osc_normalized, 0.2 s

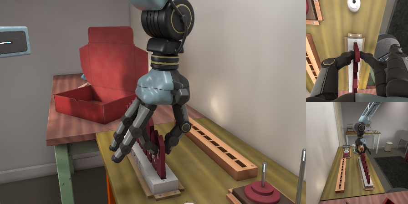R 624 226 110, -5 -6 -100, -63 -77 8, 5, tips 0 -16 175, 30 103 173, 0 12 177, -30 98 176. Base. Camera 933 -273 385, -52 80 -28, 84 54 -3

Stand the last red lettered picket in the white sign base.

[0.008, 0.002, -0.009, 0.000, 0.000, 0.000, 1.00, 0.000, 0.000, 0.000, 0.000, 0.000, 0.000, 0.000, 0.000, 0.000, 0.000, 0.000, 0.000, 0.000, 0.000, 0.000]
